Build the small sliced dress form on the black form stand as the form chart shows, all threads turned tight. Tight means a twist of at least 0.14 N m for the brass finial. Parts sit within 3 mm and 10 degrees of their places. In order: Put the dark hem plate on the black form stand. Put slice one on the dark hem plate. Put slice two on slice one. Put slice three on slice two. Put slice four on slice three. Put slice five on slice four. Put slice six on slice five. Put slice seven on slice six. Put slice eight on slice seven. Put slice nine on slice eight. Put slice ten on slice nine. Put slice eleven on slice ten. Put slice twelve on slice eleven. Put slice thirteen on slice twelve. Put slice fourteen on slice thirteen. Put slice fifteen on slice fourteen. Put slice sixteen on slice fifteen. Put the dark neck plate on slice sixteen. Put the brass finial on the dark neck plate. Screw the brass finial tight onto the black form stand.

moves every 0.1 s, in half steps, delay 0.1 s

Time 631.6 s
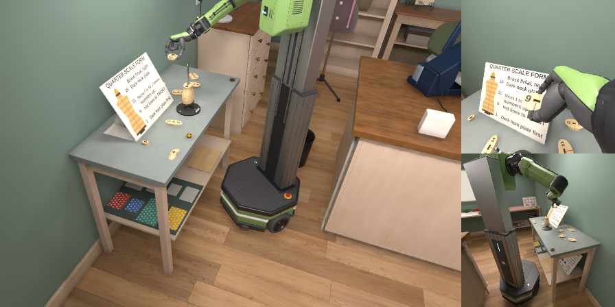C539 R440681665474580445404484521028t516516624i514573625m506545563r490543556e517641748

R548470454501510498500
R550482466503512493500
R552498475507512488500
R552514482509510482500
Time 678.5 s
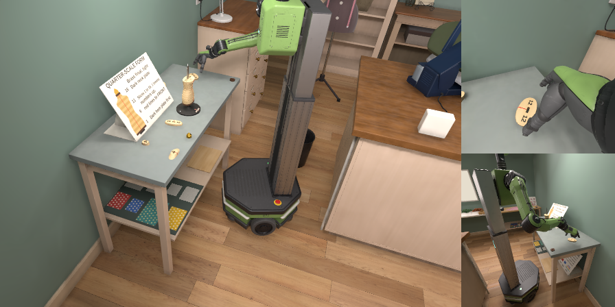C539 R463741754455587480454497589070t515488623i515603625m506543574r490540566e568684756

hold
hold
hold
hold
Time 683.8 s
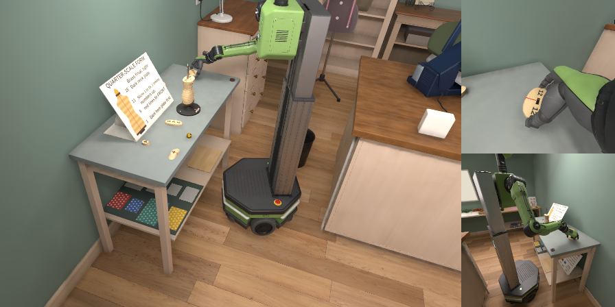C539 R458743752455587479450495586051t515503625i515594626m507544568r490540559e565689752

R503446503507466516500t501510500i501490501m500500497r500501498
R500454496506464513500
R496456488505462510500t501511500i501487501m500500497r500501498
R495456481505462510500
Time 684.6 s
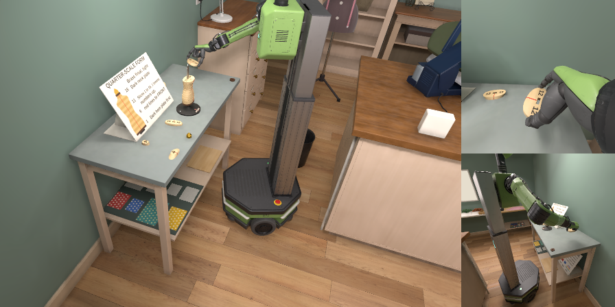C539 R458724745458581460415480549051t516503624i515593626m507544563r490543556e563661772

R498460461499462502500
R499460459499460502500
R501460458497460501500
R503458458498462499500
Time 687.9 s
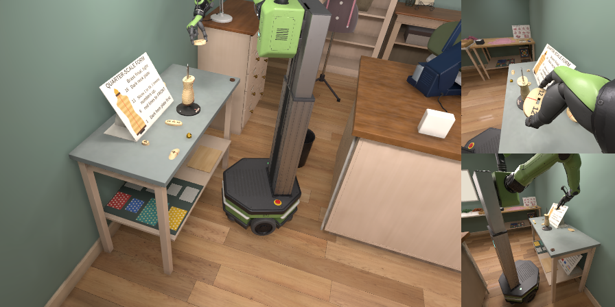C539 R469678709534583457426495433051t516503624i515593626m507545563r490544555e522596766

B500500537
R499500497 B500500552
R500498496 B500500563
R500498496502498501500 B500500571
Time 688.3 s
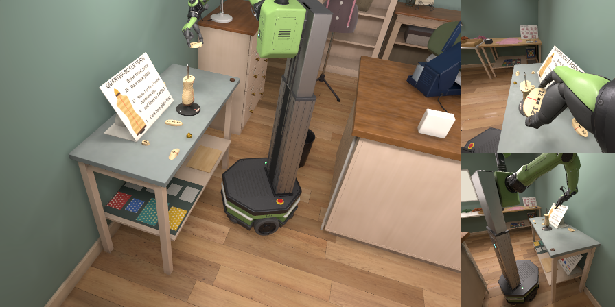C539 R463678694540583461436495423051t516503624i515593626m507545563r490544555e508596758

B500500575
R501500498 B500500575
B500500571
B500500564
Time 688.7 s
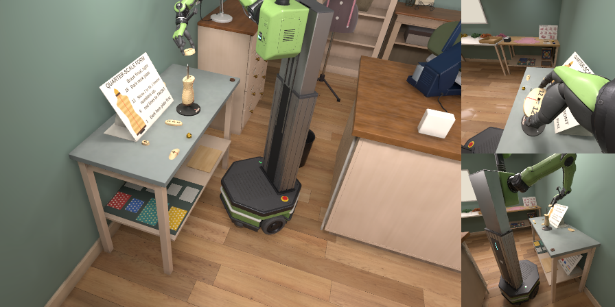C539 R457678668547584472454496411051t516503624i515593626m507545563r490544555e487595740

B500500553
B500500538
B500500523
R501500503498502499500
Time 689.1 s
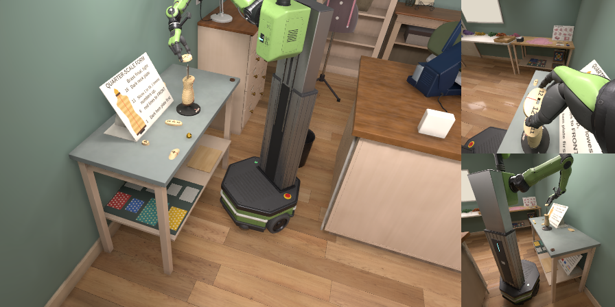C539 R456678653550584478465496406051t516503624i515593626m507545563r490544555e477595729

R499500504
hold
hold
R501500498
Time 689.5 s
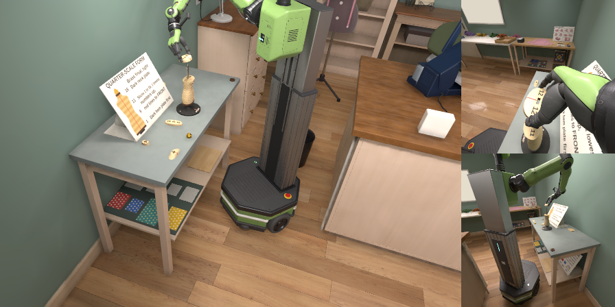C539 R456678654550583477465495407051t516503624i515593626m507545563r490544555e477596729

hold
hold
R513512505504488501500
R522522509508478501500
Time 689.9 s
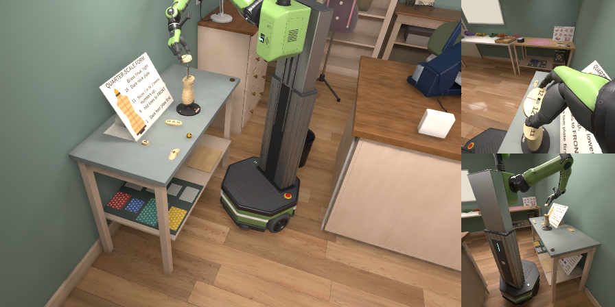C539 R457679654550584479467496406051t516503624i515593626m507545563r490544555e477596728

R519518507508482501500
hold
hold
hold
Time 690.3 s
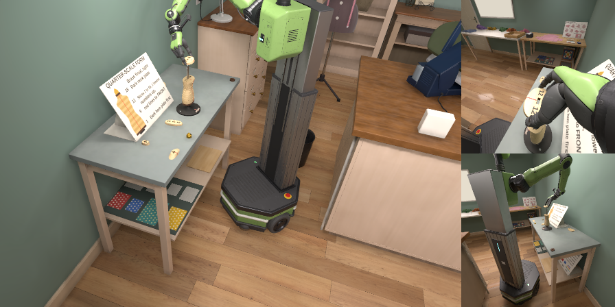C539 R459681655551585486475499403051t516503624i515593626m507545563r490544555e475594725

hold
R499504497
R499508497502504501500
R500510500
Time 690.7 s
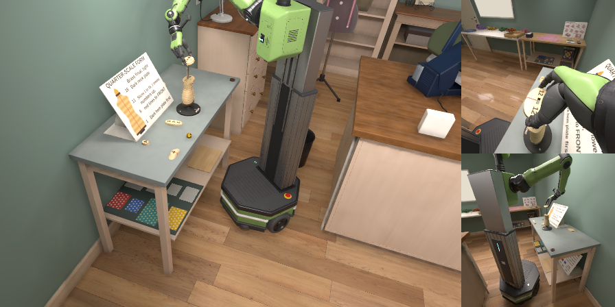C539 R459682655551585486474499403051t516503624i515593626m507545563r490544555e475595725

R502510501501502503500
R502512501
R501510498501500503500
R501508498
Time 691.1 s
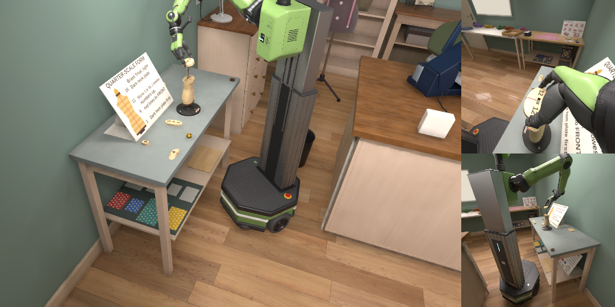C539 R459684655550586486473500404051t516503624i515593626m507545563r490544555e475595725

R501508498499500502500
R501508498499502502500
R500510500500502504500
R502508501
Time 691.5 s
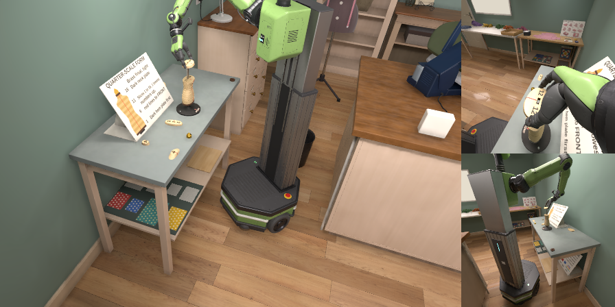C539 R459686655548587485472499404051t516503624i515593626m507545563r490544555e475596725

R502510501501500503500
R501512498501500503500
R501510498501502503500
R501510498501502503500
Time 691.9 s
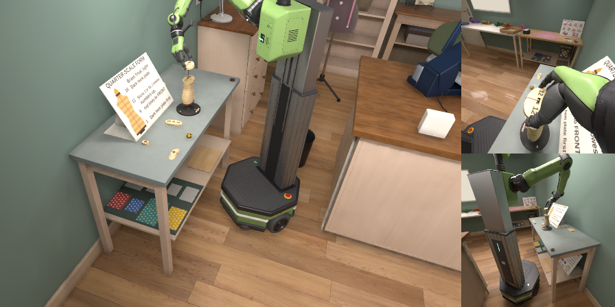C539 R459688655546588486472499404051t516503624i515593626m507545563r490544555e474597725

R502508501501500503500
R502506501501500503500
hold
R500500500
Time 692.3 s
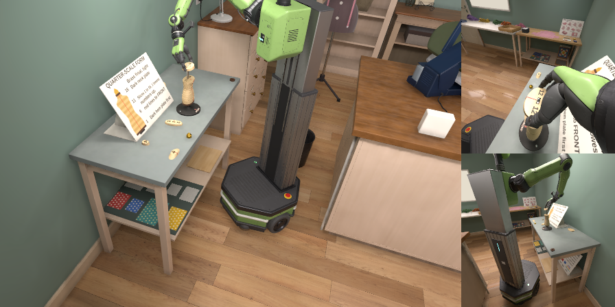C539 R459690655545588486471499404051t516503624i515593626m507545563r490544555e474597725

R500500500
R500502500
R500510500e500510500
R500526500e500528500
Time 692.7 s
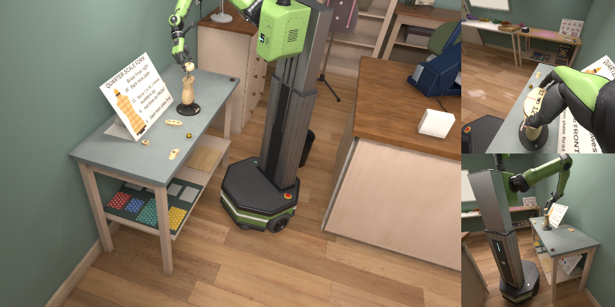C539 R459690655544589486471499404051t516503624i515594626m507545563r490544555e474598725

R500542500e500542500
R500552500e500548500
R500554500e500550500
R500548500e500546500
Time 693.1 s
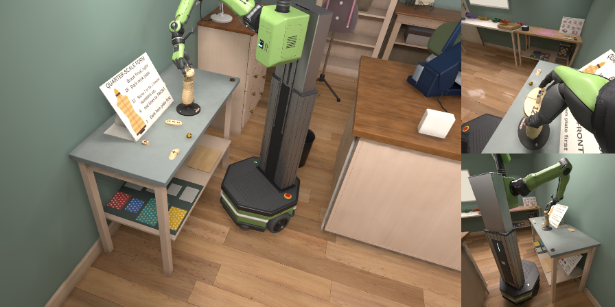C539 R459700655544589486471499404051t516504624i515594626m507545563r490544555e474607725

R500532500e501536498
R500514500e501518498
R500502500
hold
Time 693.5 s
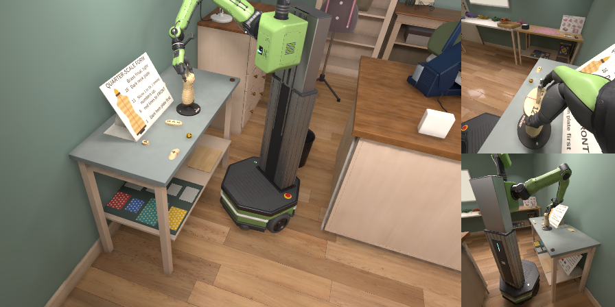C539 R459704655545588486471499404051t516503624i515594626m507545563r490544555e474612725

hold
hold
Rt500508500i500491501
Rt500502500i500497500
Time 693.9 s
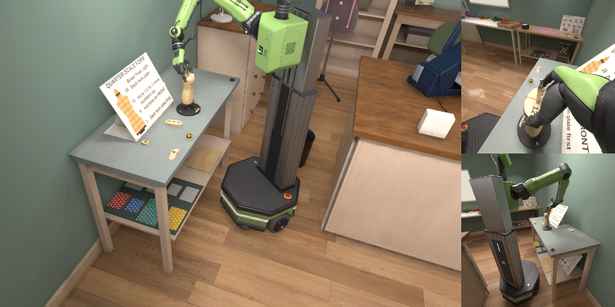C539 R459704655545588486471499404051t516503624i515594626m507545563r490544555e474612725

Rt500499500i500501500
R497494501t500498500i500503500
R486476503499498497500t500497500i500503500
R474456505496496494500t500495500i500504500m500500501
R461450506491504496500t500486499i500508499m500499505r500498504
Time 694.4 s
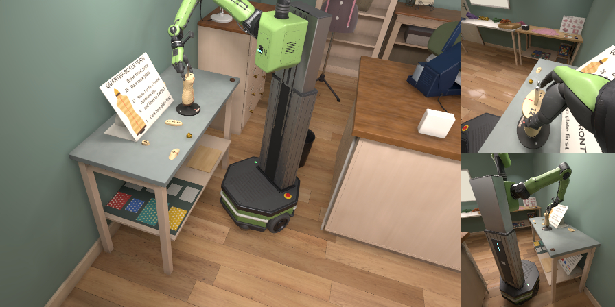C539 R456700656546587486472499404057t516499624i515599626m507545563r490544555e475610725

R453456505487516501500m500500506r500499505
R452468503482526508500t499492499i500504499m500500506r500499505
R455484500481532510500m500500506r500499506
R458492497481534510500m500499505
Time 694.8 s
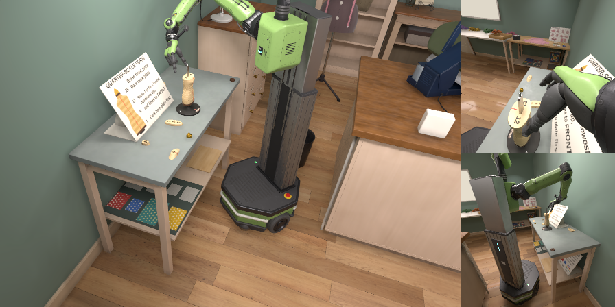C539 R446693656540586469458487410072t515487623i515605624m507544571r490542562e479615733

R457492496481534510500r500499504
R457492496483534511500r500499502
R456492498483536511500m500500501
R458490499484536509500
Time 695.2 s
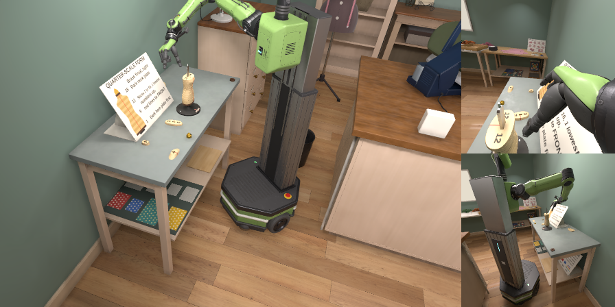C539 R437691654524583450439473426072t515487623i515605624m507543574r490540566e484624742

R458490499482536508500
R457490500484534509500
R456490502484536507500
R460490504485536505500
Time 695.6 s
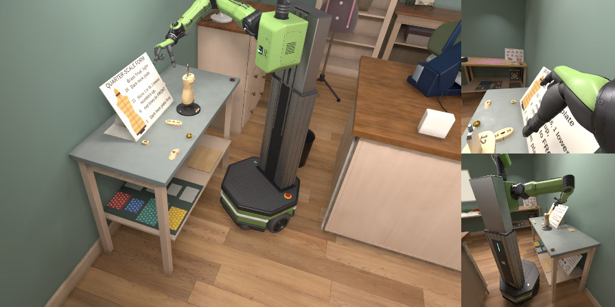C539 R427689654505577437424461447072t515487623i515605624m507543574r490540566e488634747

R462490504483536504500
R461488506485536505500
R462488509486536503500
R465488512486538503500
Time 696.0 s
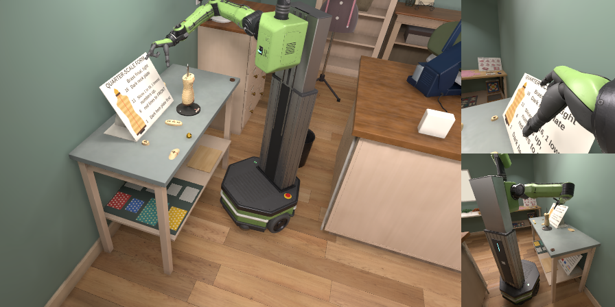C539 R418686655485570430415455473072t515487623i515605624m507543574r490540566e491645749

R468488516487538501500
R469490518487538501500
R473492520489536500500
R484494513494522500500
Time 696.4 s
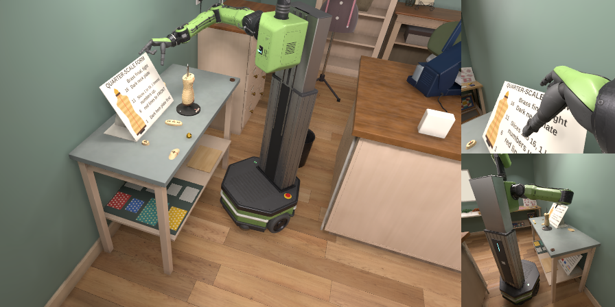C539 R411684659466563430412453500072t515487623i515605624m507543574r490540566e494656750

R494498504498508499500
hold
hold
hold
R490496509496516499500
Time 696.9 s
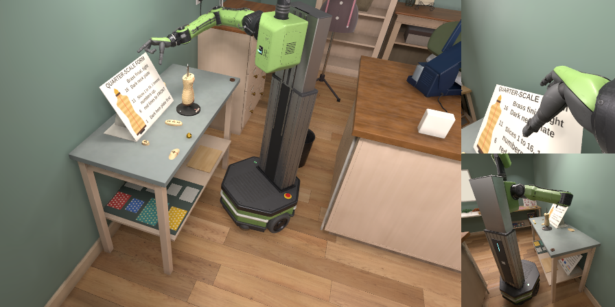C539 R410683660464563431412453504072t515487623i515605624m507543574r490540566e494656750

R483494521492530499500e504534495
R482492530489538496500e507544494
R485494533489538496500e511544489
R489500534491538495500
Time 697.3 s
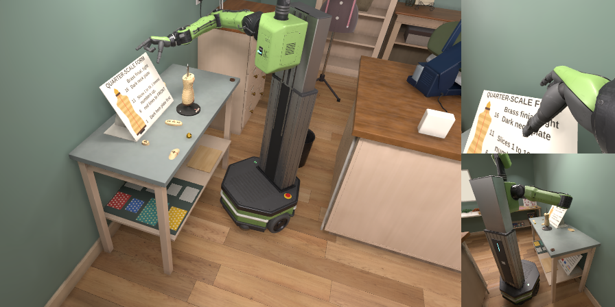C539 R407682664451560436414456525072t515487623i515605624m507543574r490540566e495663748

R492500538491538495500
R495502541492538493500
R499504542492538493500
R503508542495538492500
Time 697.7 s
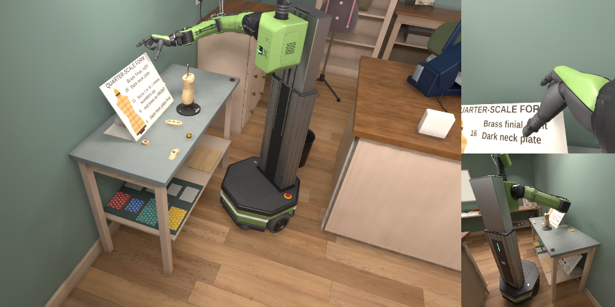C539 R404682673438559448422462550072t515487623i515605624m507543574r490540566e496669747

R507510543495540490500
R509512544494538489500
R512514547494538489500
R515516551494538487500
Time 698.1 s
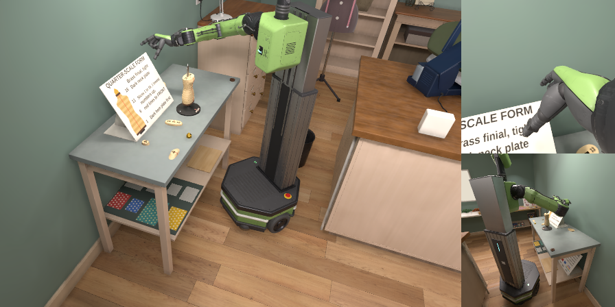C539 R405685683430562463436470571072t515487623i515605624m507543574r490540566e496676743

R517520550494538487500
R517524550494536487500
R519528550494536487500
R524532550494538487500
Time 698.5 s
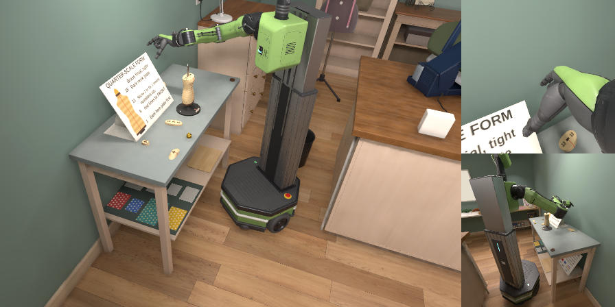C539 R409690694428567479455478587072t515487623i515605624m507543574r490540566e496681741

R524538550495538485500
R522546547493536484500
R523552545492536486500
R524560544491536486500
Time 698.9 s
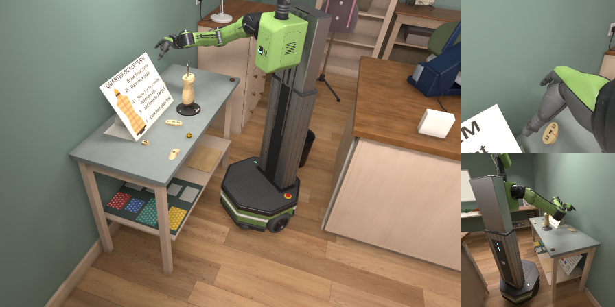C539 R414699704432573494477486596072t515487623i515605624m507543574r490540566e497686738

R525566540491536486500
R520560531492528488500
R515548521495520492500
R508526512498512495500
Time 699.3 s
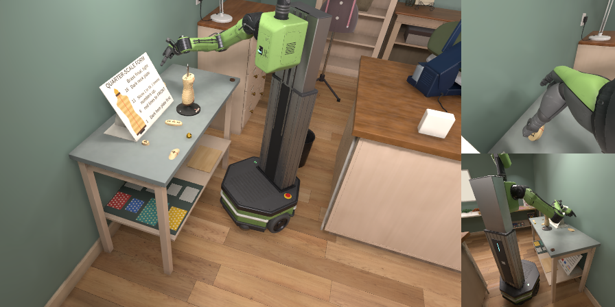C539 R418711712439579504499493600072t515487623i515605624m507543574r490540566e499691735

hold
hold
hold
hold
hold
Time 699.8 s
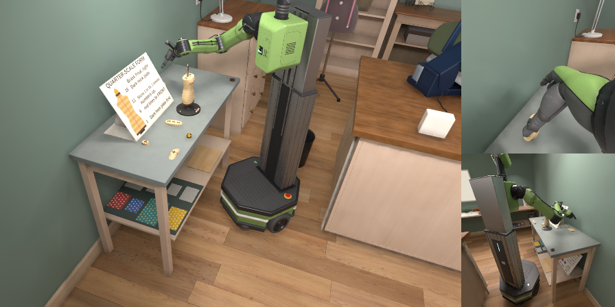C539 R419713713440580506502494600072t515487623i515605624m507543574r490540566e499692734

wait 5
R500510500e500510500
R500524500e500524500
R500540500500500500500e500540500
R499550497e503546499
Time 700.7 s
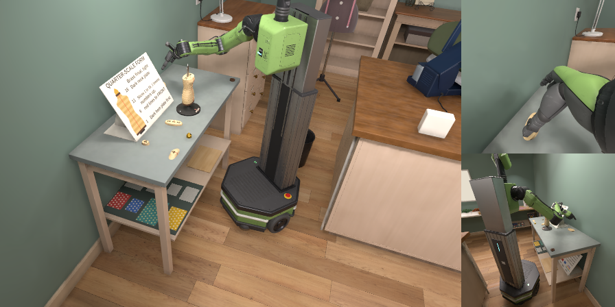C539 R419718713440580506502494600072t515487623i515605624m507543574r490540566e500696734

R499558497e504550500
R501554498e503550499
R501550498e502548501
R501546498e500546500
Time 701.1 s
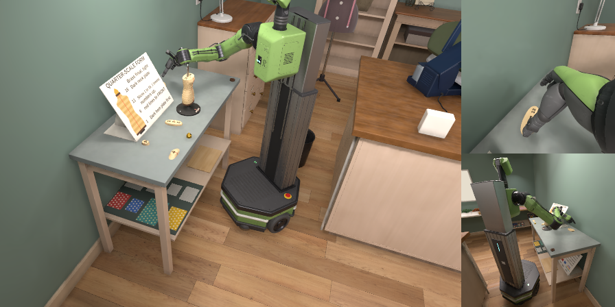C539 R419729713440580505502495600072t515487623i515605624m507543574r490540566e500706734

R498548499e500546500
R498548499e500546500
R501546498e500546500
R501538498e498546499
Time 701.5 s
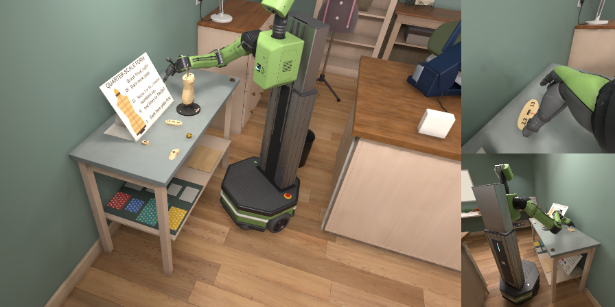C539 R419739713440580505502495600072t515487623i515605624m507543574r490540566e500716734

R501524498e496534499
hold
hold
hold
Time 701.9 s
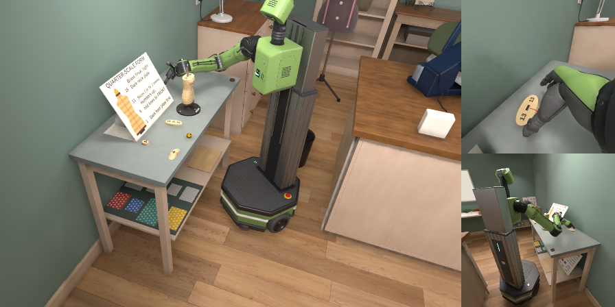C539 R419742713440580506502494600072t515487623i515605624m507543574r490540566e499721734

hold
hold
R500502500
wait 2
R494512500498500499500
R485524501496498500500
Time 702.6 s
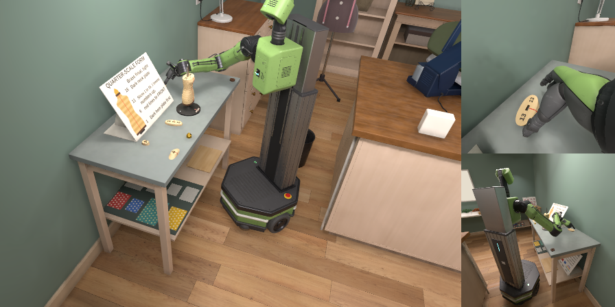C539 R419743713440580506502494600072t515487623i515605624m507543574r490540566e499721734

R478534502494498500500
R475538503494498500500
R476534501494498498500
R483524500496498499500
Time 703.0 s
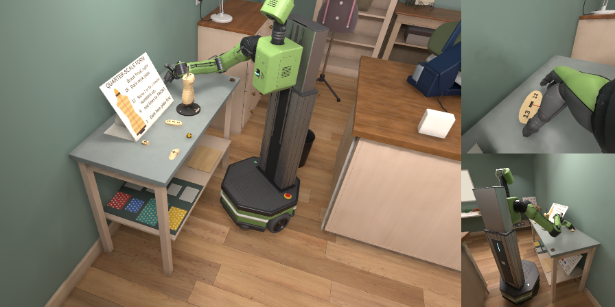C539 R414750713440580502501499600072t515487623i515605624m507543574r490540566e500724732

R490514498498498499500
hold
R500500500
hold
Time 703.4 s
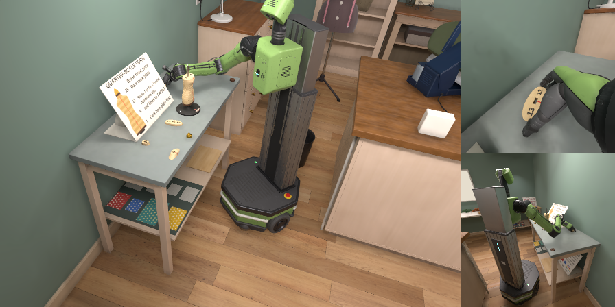C539 R413752713441581500500500600072t515487623i515605624m507543574r490540566e500724731

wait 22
R500498500t500505501i500495501
R500496500t500515502i500486502
Rt500516501i500484501
Ri500491500
Rt500504501i500496501m500500499
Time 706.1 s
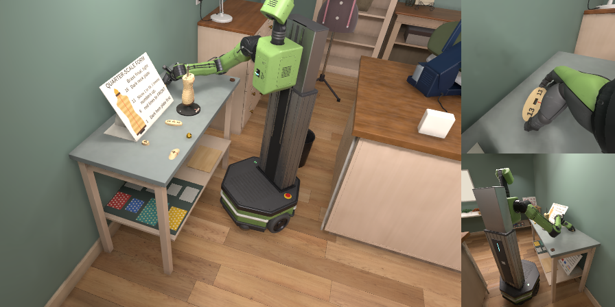C539 R413752713441581500500500600058t515497624i515598624m507543574r490540566e500724731

Rt500506502i500489503m500500497r500500497
Rt500510502i501485503
Rt500512502i500488502m500500497r500500497
Rt500514501i500488501m500500497r500500497
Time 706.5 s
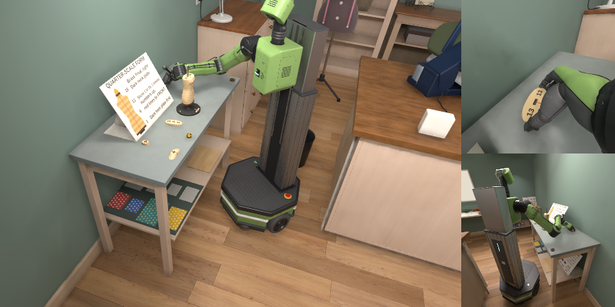C539 R412752713441581500500500600059t515496624i515596626m507543570r490540561e500724731

Rm500500497
Rm500500497r500500497
R500496500
R501476498502500507500t500513502m500500497r500501497
R507454498503500514500
R536448497507496516500m500500497r500501498
